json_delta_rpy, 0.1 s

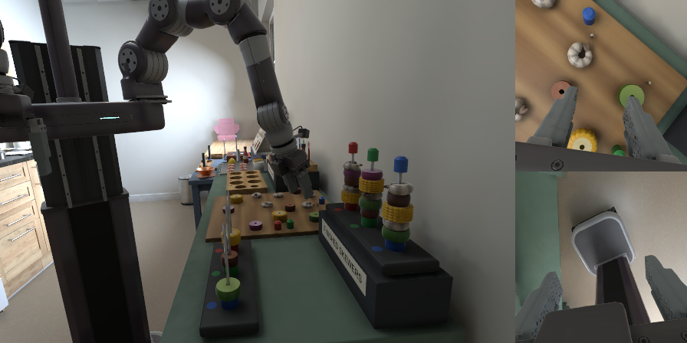R 309 -113 231, 0 0 -100, -26 -97 0, 94. L 380 483 88, 1 39 -92, 100 -3 0, 52. Base. Camera 921 -23 317, -81 55 -23, 57 82 -4

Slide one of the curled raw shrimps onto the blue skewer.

{"left": {"position": {"x": -8.0, "y": 16.9, "z": -5.2}, "rotation": {"roll": 0.1, "pitch": 0.0, "yaw": 1.0}}}
